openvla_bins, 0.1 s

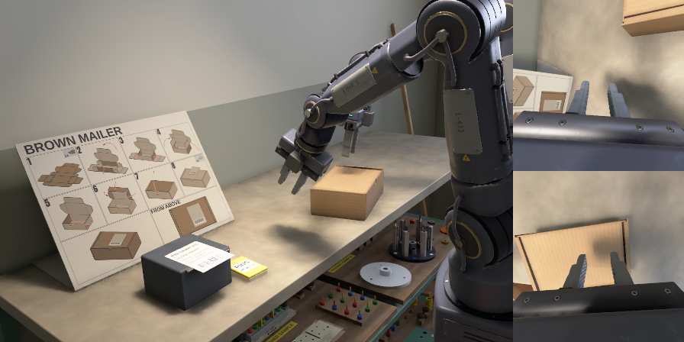R 246 -56 1261, -10 93 36, 47 -27 84, 36. L 75 28 1070, -27 66 70, 77 59 -26, 28. Base. Camera 1297, -5 -96 -28

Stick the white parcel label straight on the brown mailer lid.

126 127 130 127 127 127 82 121 133 111 130 126 133 65 128 128 128
